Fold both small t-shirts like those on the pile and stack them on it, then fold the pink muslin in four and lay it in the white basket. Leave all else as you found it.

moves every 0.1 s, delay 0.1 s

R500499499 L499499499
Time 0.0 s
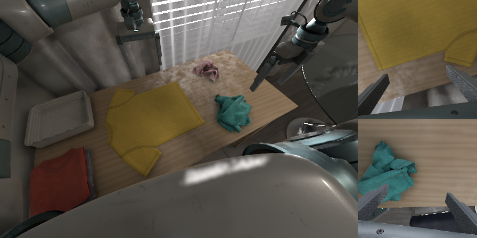C560 R592595342500600500596500528128e650515281 L459595375500600500404500472128e398533316 E483560

E510500
E534498
E568497
E600495
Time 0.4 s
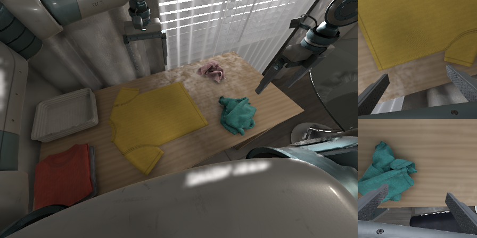C559 R604596330500600500599500517128e655515263 L477595378500600500401500483128e408533327 E490559

E622494
E629494
E619494
E594496
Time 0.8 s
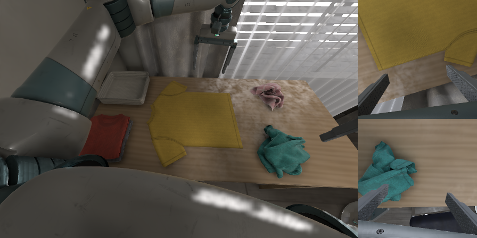C558 R637596272500600500596500471128e652515189 L544595372500600500404500529128e460534356 E516558

L499499499 E558497
hold
hold
hold
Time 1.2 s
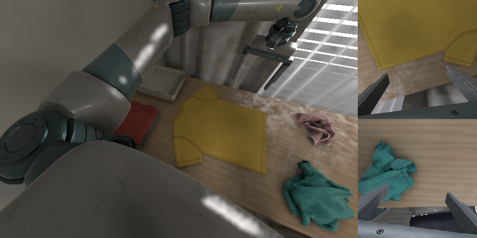C557 R643596234500600500585500448128e636515151 L579595355500600500415500552128e494534361 E531557

hold
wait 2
B500499501
B498492506
B494478516
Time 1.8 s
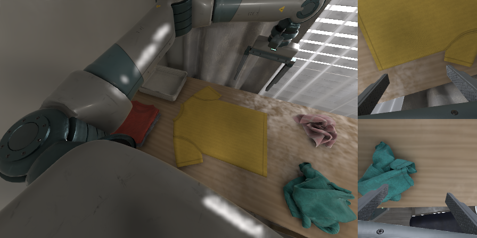C557 R643596233500600500585500447128e636515149 L580595354500600500415500553128e495534361 E532557

B491463526
B489452533
B488447537
B488448538
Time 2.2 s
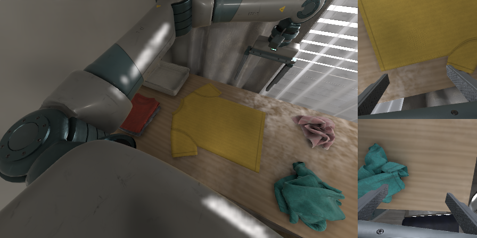C557 R643596233500600500585500447128e633515150 L580595354500600500415500553128e495534363 E532557

B489454534
B491465526
R496497501 B495479515
hold
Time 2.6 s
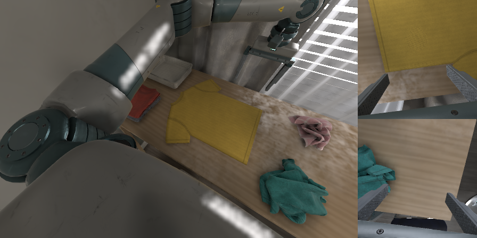C557 R642597234499600500585501447128e635515151 L579595355500600500415500553128e493534362 E532557

hold
hold
hold
hold
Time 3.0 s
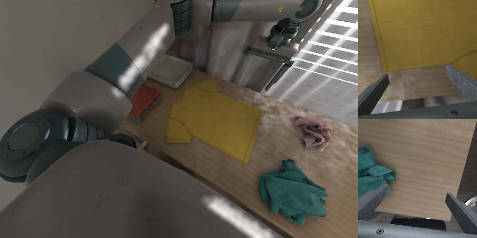C557 R643596233500600500585500447128e636515149 L580596354500600500415500553128e495534361 E532557

hold
hold
hold
L498499500
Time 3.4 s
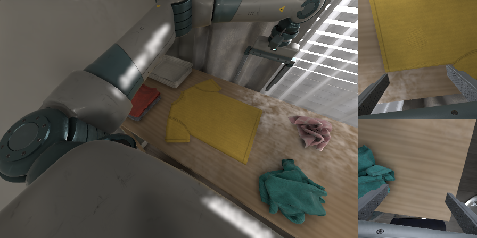C557 R642596234500600500585500447128e636515150 L580595354500600500415500553128e495534361 E532557

R499496499 L499496499
R499491499e501493501 L499491499e503493499
R499483499e502485501 L499483499e502485499
R499475499e502477502 L499475500e502477499
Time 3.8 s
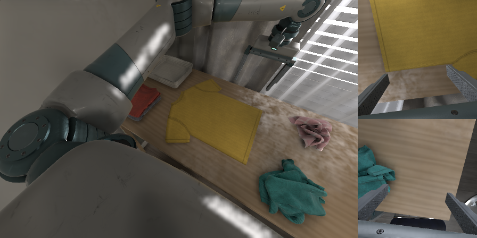C557 R642596233500600500585500447128e635516150 L580595354500600500415500553128e495534361 E532557

R498469499e501473502 L498469500e502473499
R499467500e500472502 L498467500e502471498
R499470500e500475502 L499470499e502474499
R499475499e501477502 L499475499e502477499
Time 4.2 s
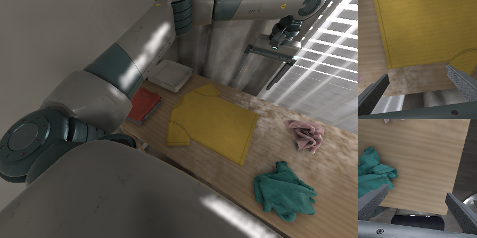C557 R643594234500600500585500447128e635516150 L580594354500600500415500553128e495534361 E532557

R498476499e502478501 L499476499e503478499
R498475499e502477502 L499475500e502477499
R498474499e502476502 L498474500e502477499
R499473499e501475502 L498474499e502476499
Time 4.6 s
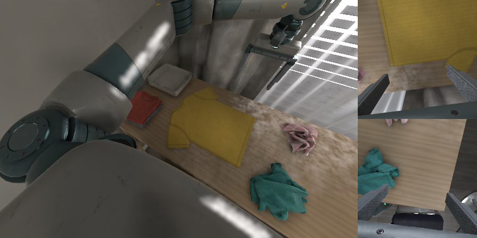C557 R642595233500600500585500447128e635516149 L580594354500600500415500553128e495534361 E532557

R499475499e501476502 L498475499e502477499
R499475500e502477502 L499476499e502477499
R498475500e502477502 L499474500e502476499
R498475500e502477502 L499476500e502477499
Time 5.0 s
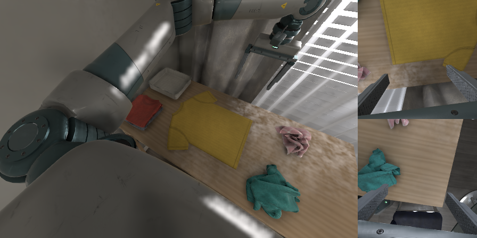C557 R643594234500600500585500447128e635514150 L580594354500600500415500553128e495533361 E532557

R498480499e503480502 L498480500e502480500
R499487499e503486502 L498488499e502487500
hold
hold
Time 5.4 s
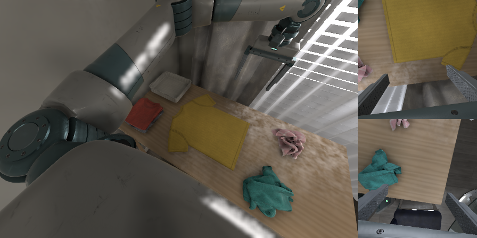C557 R643596233500600500585500447128e636516150 L580595354500600500415500553128e495534361 E532557

hold
hold
R498498499 L498498500
hold
E488500
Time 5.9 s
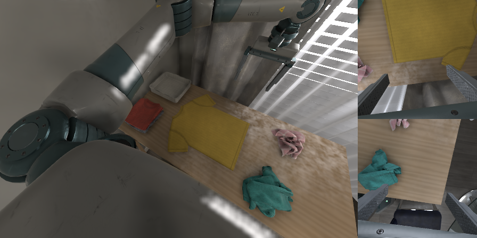C557 R643596233500600500585500447128e636515150 L580596354500600500415500553128e495534361 E532557

E462500
E429500
E405500
E398500
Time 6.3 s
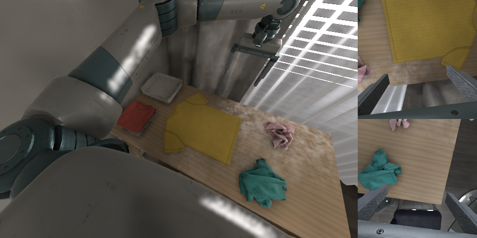C557 R641596252500600500591500458128e645515168 L563595364500600500409500542128e478534360 E524557

E413500
E443500
hold
hold
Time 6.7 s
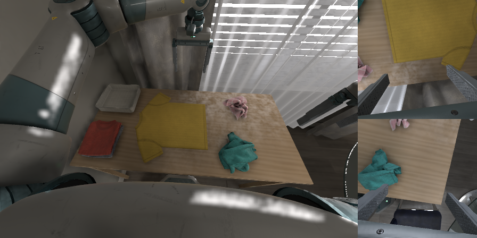C557 R622596304500600500600500495128e658515228 L508595379500600500400500505128e431534343 E502557

hold
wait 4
R499499499
R500501500
R501503501501499501500
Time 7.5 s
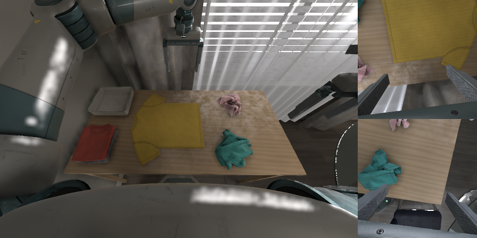C557 R620596309500600500600500499128e658515234 L503595379500600500400500501128e427534340 E500557

R501506502501499502500e506516500
R502509503501498503500e508523500
R502512504501498504500e508528503
R502515506501497504500e508530505
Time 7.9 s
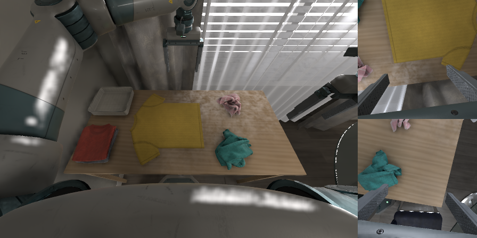C557 R620599310497600501600503501128e659519234 L503595379500600500400500501128e427534340 E500557

R501518507501496505500e509536504 L499499499
R500521509501495505500e509541507
R498524511501494506500e508546510
R495527514502493506500e506548514
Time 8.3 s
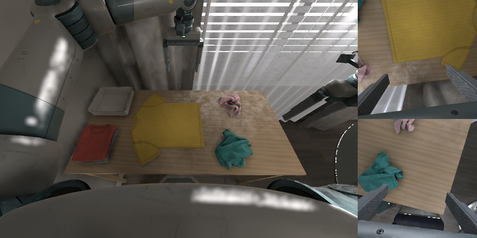C557 R621606314490600502599509506128e662530235 L503596379500600500400500501128e427534340 E500557

R491530517502492506500e505553517
R487532519502490506500e502555522
R483533522502489506500e499559527
R478534524502488505500e495558533
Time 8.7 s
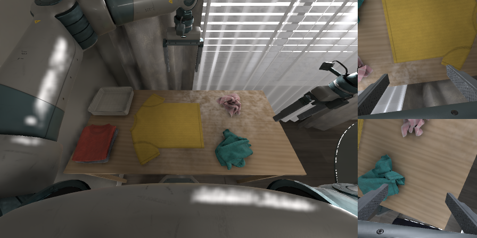C557 R617618321481598502597518518128e664551242 L503595379500600500400500501128e427534340 E500557

R473534527502486505500e492556536
R467533530502484504500e488553542
R462531531502483504500e483551547
R457529533502482503500e479546551
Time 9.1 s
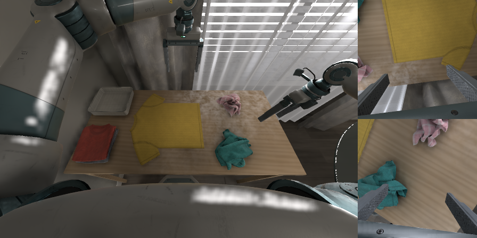C557 R607630331475597500590523536128e660570255 L503595379500600500400500501128e426534340 E500557

R454526534502481502500e476540553
R450523535503479501500e472534556
R448520534503479500500e468530557
R446515534504478499500e465525557
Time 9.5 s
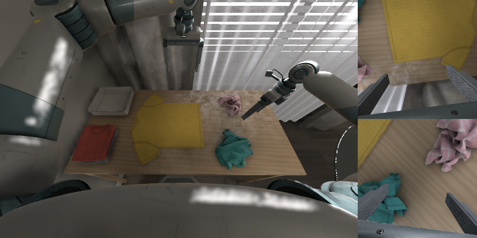C557 R593638342474596496580524555128e654580269 L503595379500600500400500501128e427534340 E500557

R446512533504478498500e463519557
R446508532504478497500e461513556
R447504530505478496500e460507554
R449501528505479495500e459503551
